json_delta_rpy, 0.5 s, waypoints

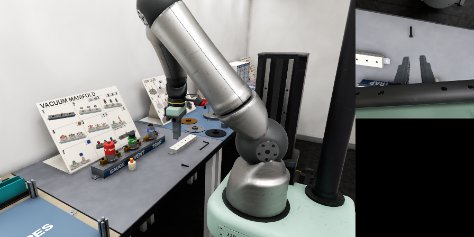R -154 -355 139, 1 0 -100, 97 25 0, 18. Base. Camera 582 109 494, -81 -50 -31, -53 85 -1

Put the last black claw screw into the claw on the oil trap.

{"arm": {"position": {"x": -12.4, "y": 13.6, "z": -92.7}, "rotation": {"roll": 0.2, "pitch": 0.1, "yaw": -4.7}}}
